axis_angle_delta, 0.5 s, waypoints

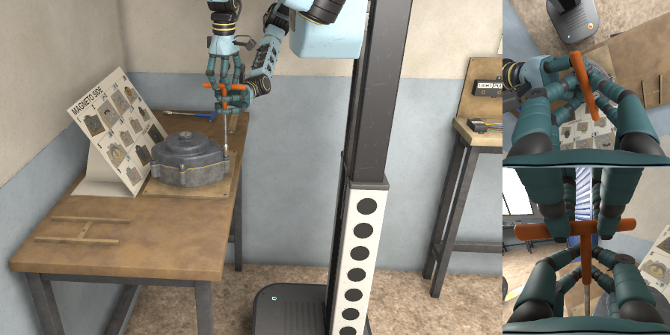R 304 10 1093, 40 92 3, 92 -40 -1, 0, tips 19 -8 130, 19 5 130, -19 7 131, -19 -6 131. L 297 -4 1151, 0 1 -100, 39 92 1, 15, tips 19 11 131, 19 -20 131, -19 -15 131, -19 22 131. Base. Camera 155 1162 1520, 5 -88 -47, -100 -6 0

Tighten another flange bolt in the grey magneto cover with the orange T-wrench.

right position: 0.0 0.0 0.0; thumb: 0.0 0.2 -0.1; index: 0.0 -0.4 -0.1; middle: 0.0 -0.4 -0.2; ring: 0.0 0.3 -0.2
left position: 0.0 0.0 0.0; gripper: 1.3; thumb: 0.0 -0.3 0.0; index: 0.0 -0.1 0.0; middle: 0.0 0.7 0.0; ring: 0.0 0.0 0.0
base: 0.0 0.0 0.0
